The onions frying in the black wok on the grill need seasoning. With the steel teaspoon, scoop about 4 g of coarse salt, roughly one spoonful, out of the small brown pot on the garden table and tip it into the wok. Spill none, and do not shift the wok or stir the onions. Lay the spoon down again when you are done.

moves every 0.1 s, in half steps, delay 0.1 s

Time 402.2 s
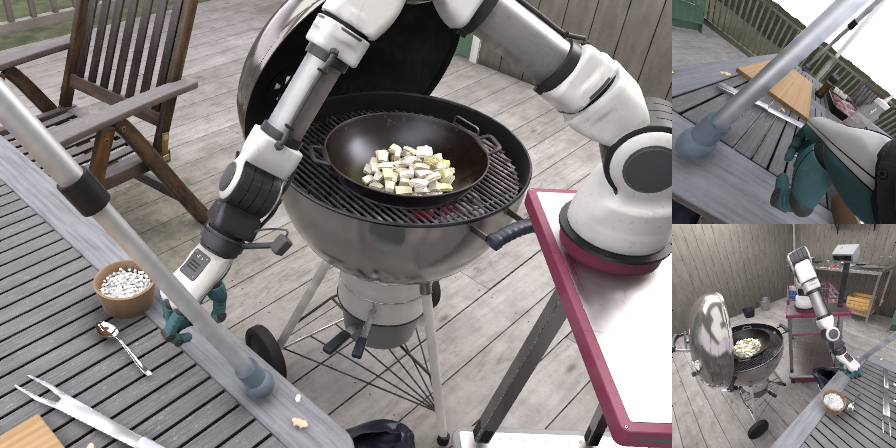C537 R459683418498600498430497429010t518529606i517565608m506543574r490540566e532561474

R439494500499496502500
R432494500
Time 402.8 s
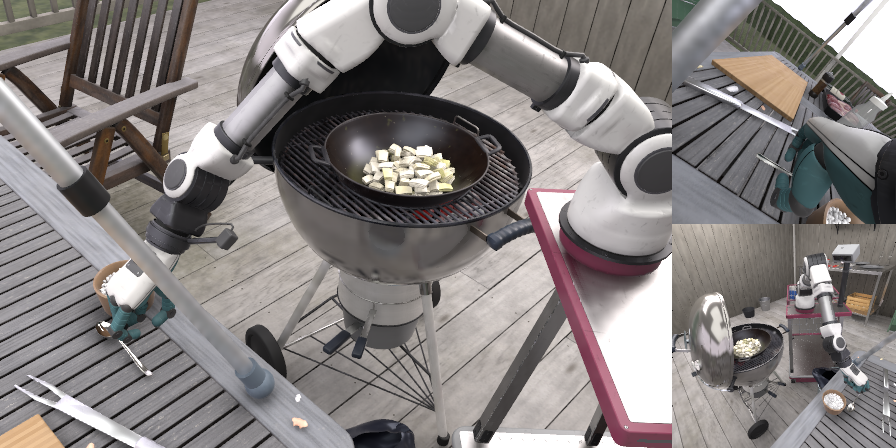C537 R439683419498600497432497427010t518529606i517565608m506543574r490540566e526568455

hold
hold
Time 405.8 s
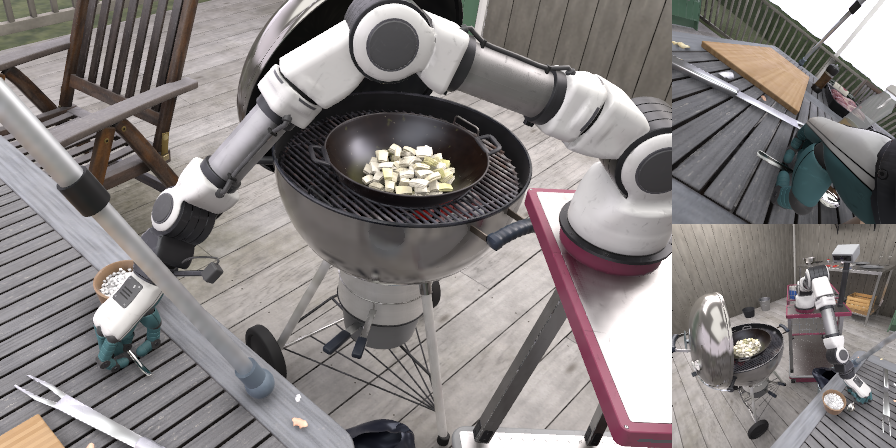C537 R435694415496600496431495428005t517532606i518561608m506543574r490540566e521579454

Ri500495500
Rt500502501i500495500
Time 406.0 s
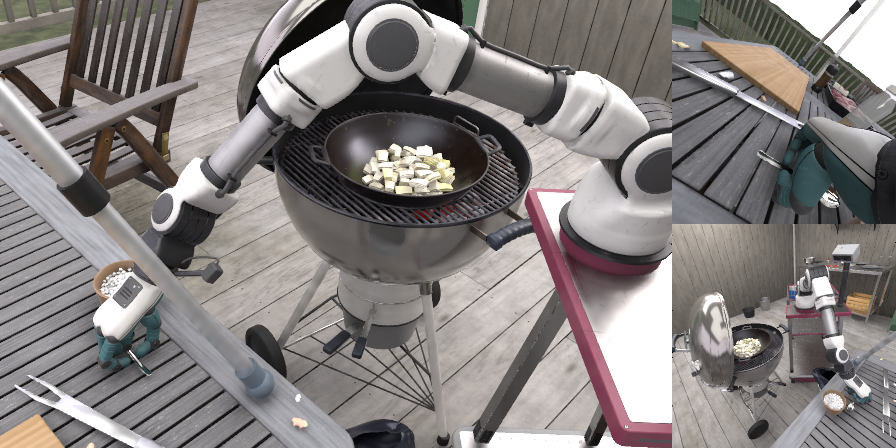C537 R435694415496600496431495428002t517534606i518558608m506543574r490540566e521579454

Rt500503501i500496501
Rt500503501i500496501
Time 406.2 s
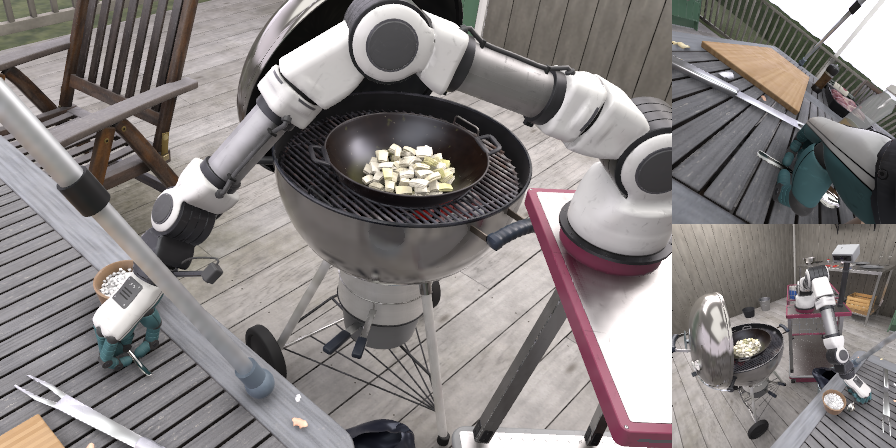C537 R435694415496600496431495428000t517535606i519555608m506543574r490540566e521579454

R503504499t501500500i500499500
Rt501504497i501495497m500500498r500500498
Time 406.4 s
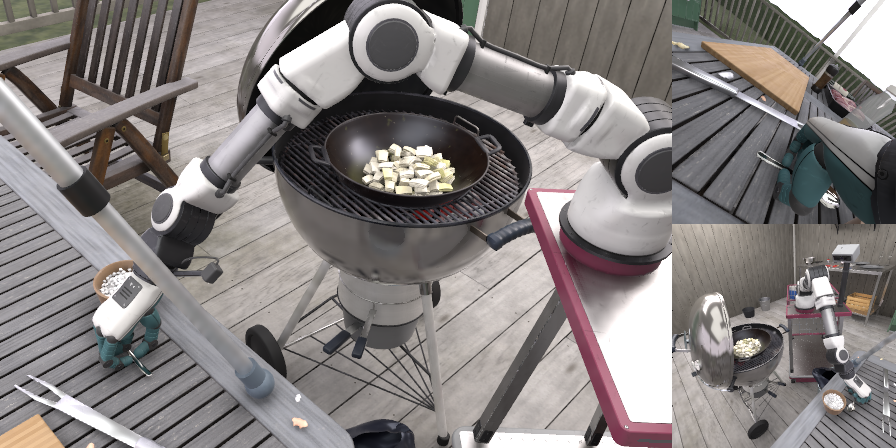C537 R435694415496600496431495428000t517535606i519555608m506543574r490540566e521579454

Rt501509495i502492494m500500497r500500497
Rt501510495i502491494m500500497r500500497
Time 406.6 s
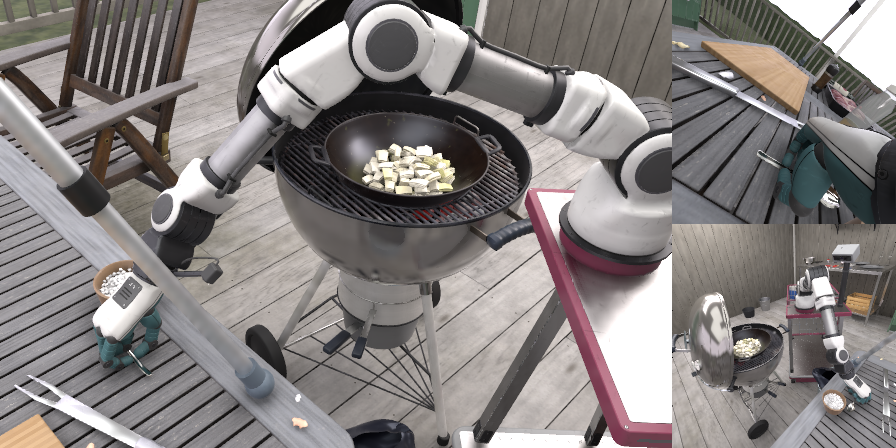C537 R435695415496600496431495428000t518536605i519554607m506543573r490540565e521579454

Rt501510496i502490496m500500497r500500497
Rm500500497r500500497
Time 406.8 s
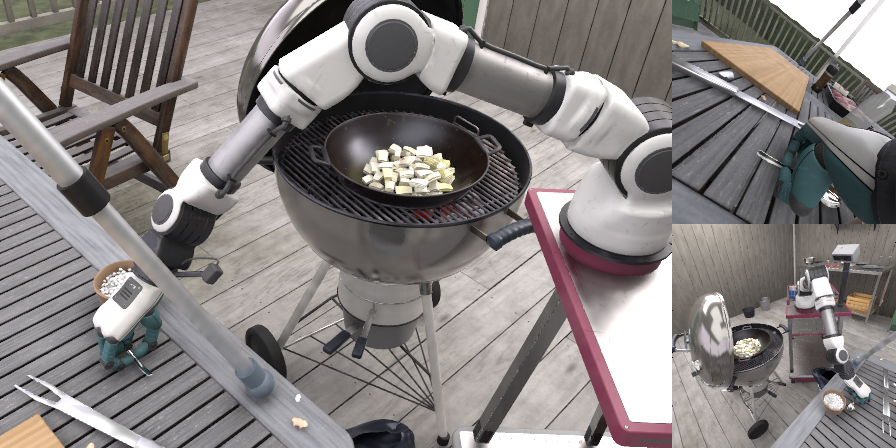C537 R435695415496600496431495428000t518537604i520553606m506543571r490540563e521579455

R503500499i502491496m500500497r500500497
R503496499m500500497r500501497
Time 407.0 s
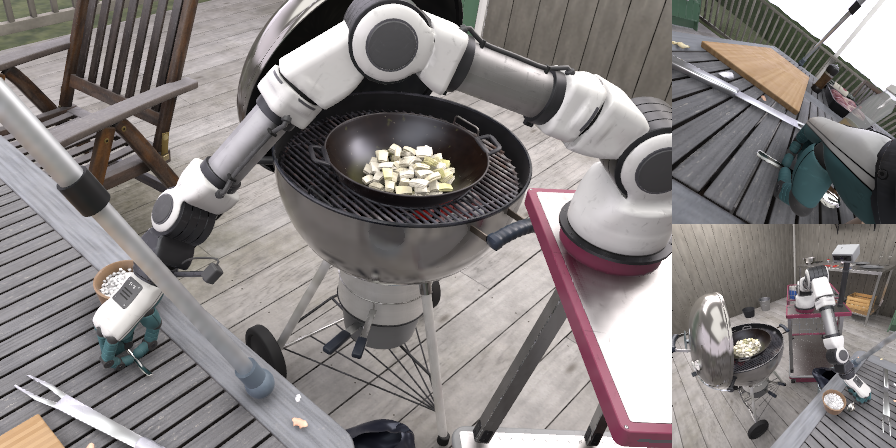C537 R435695415496600496431495428000t518537605i519553607m506543569r490540561e521579455

R503490499
R503478499m500500497r500501497
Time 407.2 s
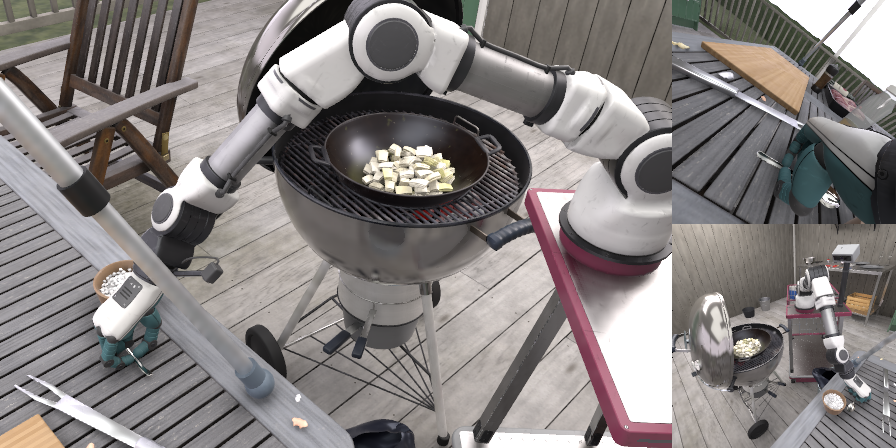C537 R435694415496600496431495428000t518537605i519553607m506543567r490541559e521579454

R503466499t501506497i501494497r500501498
R503456499t501503498i500498499m500501499r500501499
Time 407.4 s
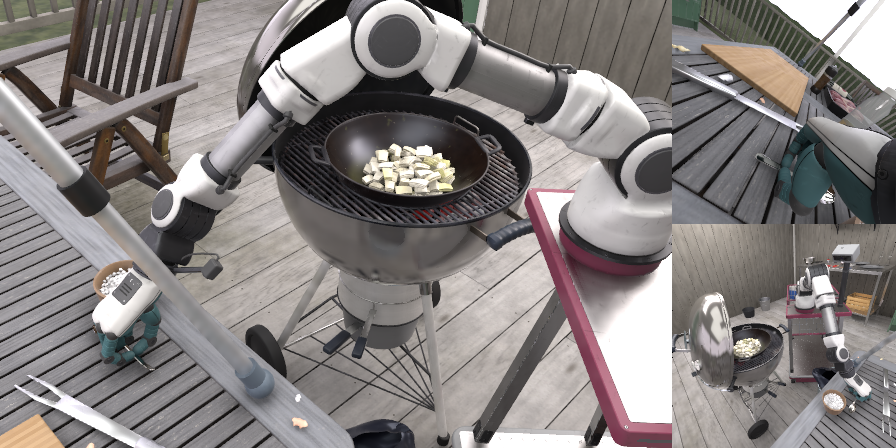C537 R435692415496600496431495428000t517537606i519551606m506543565r490541557e522577454

R503450499t501502498i500500501m500501501r500500502
R501458498500502500500m500500503r500499503
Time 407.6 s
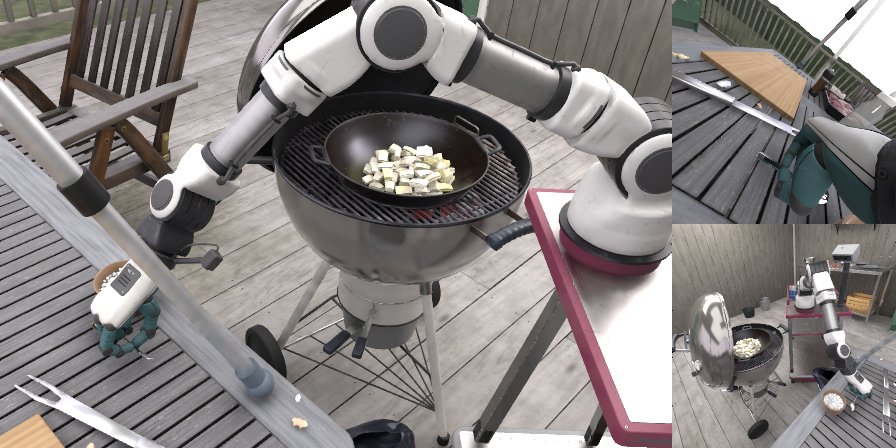C537 R435687415496600496431495428000t518537606i519551606m506544565r490542557e523574454

R500472500m500500503r500499503
R501484498t500504499i500497499m500500503r500500502
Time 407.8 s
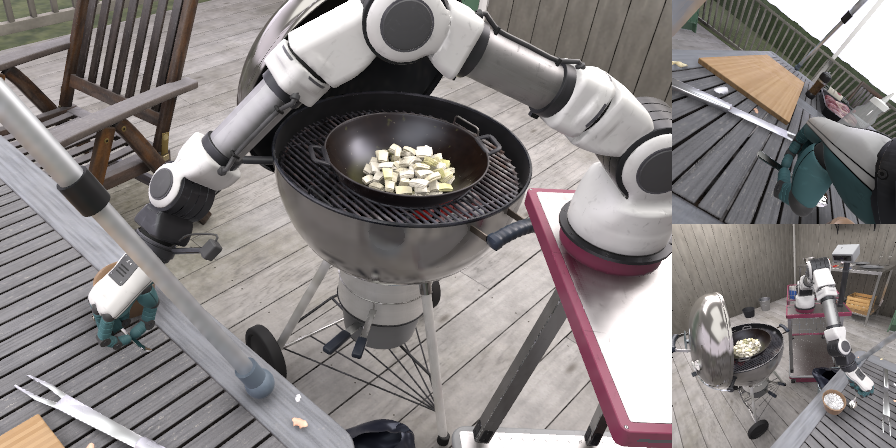C537 R435683415496600496430495429000t518537605i519552607m506544567r490541559e525571453

Rr500500502
hold
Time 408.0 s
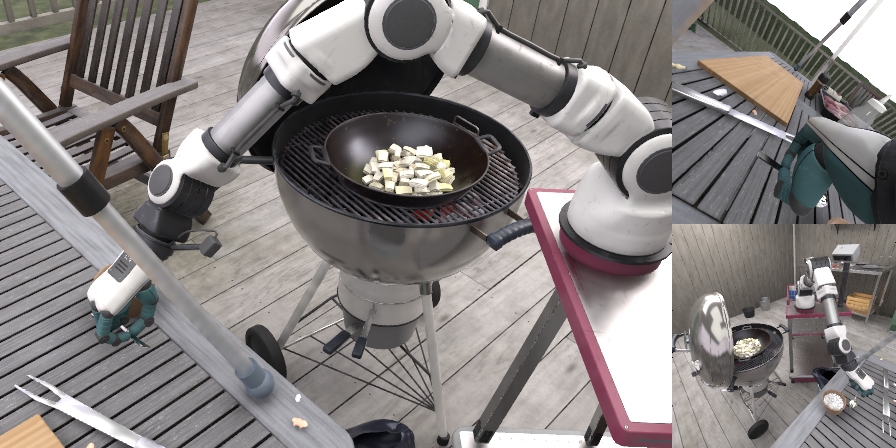C537 R435682415496600496430495428000t518537606i519552607m507544568r490541560e525570452

Rt501505498
R503496499
